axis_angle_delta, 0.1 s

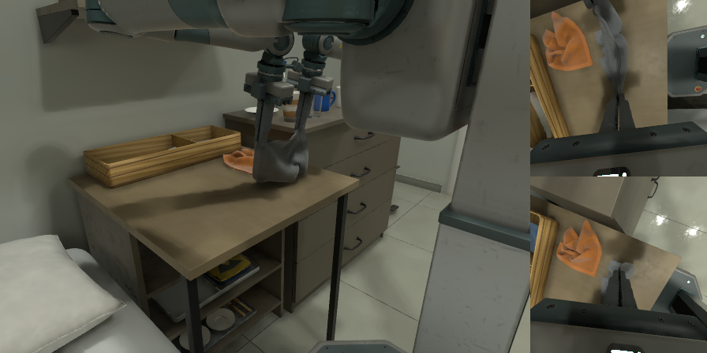R 464 -215 923, 21 0 -98, -95 -25 -20, 3. L 442 -18 923, 20 0 -98, -98 0 -20, 5. Base. Camera -176 597 1160, 65 -67 -37, -72 -70 -1

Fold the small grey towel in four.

right position: 0.0 0.1 -0.1; gripper: 0.4
left position: 0.0 0.0 0.0; rotation: -0.70 -0.71 -0.07 0.1; gripper: 0.5
base: 0.0 0.0 0.0
